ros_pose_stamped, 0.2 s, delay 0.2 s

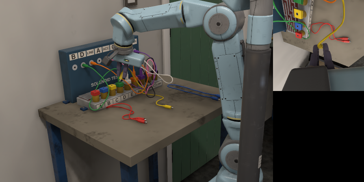R 492 103 160, 28 -4 -96, -86 -45 -23, 11. Camera -374 836 504, 69 -64 -34, -70 -72 -5
pose: {position: {x: 0.4922, y: 0.1026, z: 0.1601}, orientation: {x: -0.841, y: 0.523, z: -0.130, w: 0.056}}
gripper: {position: 0.0111}

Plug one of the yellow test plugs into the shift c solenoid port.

pose: {position: {x: 0.5661, y: 0.0837, z: 0.1850}, orientation: {x: -0.846, y: 0.415, z: -0.304, w: 0.137}}
gripper: {position: 0.0000}
